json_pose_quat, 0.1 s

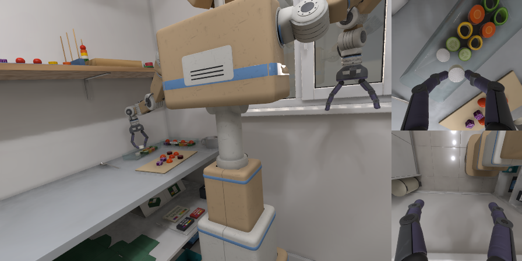R 248 -381 262, 0 0 -100, 0 100 0, 126, tips 0 -74 146, 0 74 147. L 141 735 74, 9 -5 -99, 85 -52 10, 29, tips 0 23 146, 0 -23 146. Base. Camera -714 -370 381, 79 59 -18, 58 -81 -12
{"right": {"position": [0.248, -0.381, 0.262], "rotation": [0.001, 0.000, -1.000, 0.000], "gripper": 0.126, "thumb": [0.000, -0.074, 0.146], "index": [0.000, 0.074, 0.147]}, "left": {"position": [0.141, 0.735, 0.074], "rotation": [0.044, 0.871, 0.488, 0.025], "gripper": 0.029, "thumb": [0.000, 0.023, 0.146], "index": [0.000, -0.023, 0.146]}, "base": [0.000, 0.000, 0.000]}

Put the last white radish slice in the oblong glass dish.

{"right": {"rotation": [0.001, 0.000, -1.000, -0.001]}, "left": {"position": [0.142, 0.734, 0.074], "gripper": 0.015, "thumb": [0.000, 0.017, 0.144], "index": [0.000, -0.016, 0.144]}}
